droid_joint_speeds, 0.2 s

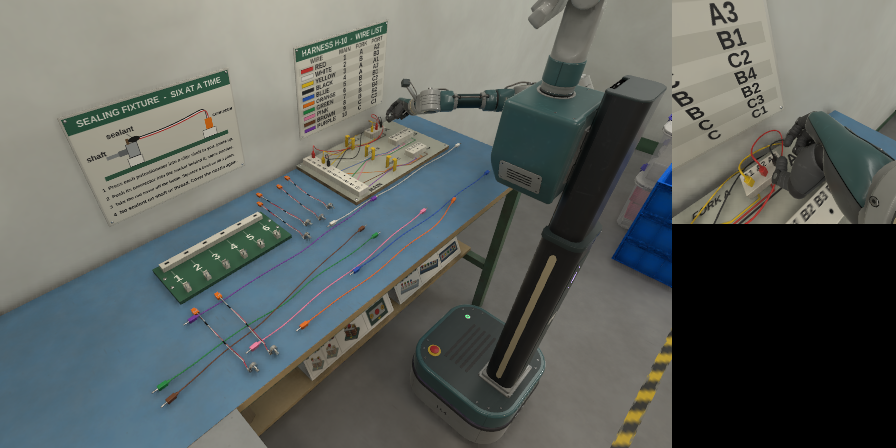R joints 53 48 -66 97 13 -60 128, 686 -189 878, 58 42 -70, 61 -79 4, 7, tips 18 31 106, 18 63 108, 7 44 74, -10 41 65, -21 40 57. Torso joints 657. Base. Camera -260 967 1608, 55 -52 -65, -69 -73 -1

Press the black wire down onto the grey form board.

[0.23, 0.09, 0.09, 0.27, 0.33, -0.30, -0.32, 0.92, 0.000, 0.000, 0.000, 0.004, -0.005, 0.001, 0.000, 0.000, 0.000, 0.000, 0.000, 0.000, -0.004, 0.000, 0.006, 0.000, 0.000, 0.000, 0.00]
